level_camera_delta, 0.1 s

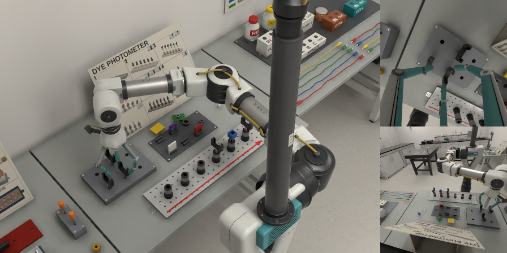R -244 1315 987, 1 100 0, 74 0 67, 63, tips 0 -38 199, 33 19 200, -33 19 199. Base. Camera 1406, 0 75 67, 100 0 0

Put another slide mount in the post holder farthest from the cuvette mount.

R500507499500500500501t500500500i500500500m500500500 B500500500
